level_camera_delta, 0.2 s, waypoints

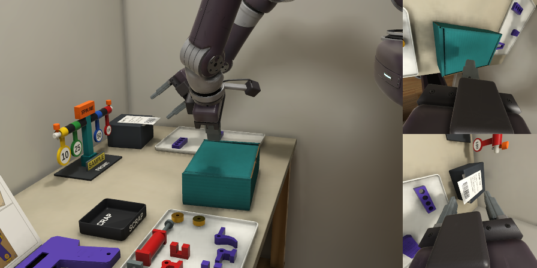R -117 327 1281, -76 63 16, -62 -77 13, 65. L 27 299 909, 11 84 53, 18 -54 82, 0. Base. Camera 1276, 0 31 95, 100 0 0

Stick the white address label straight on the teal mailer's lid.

R498503502 L500500500500500500503 B500500500
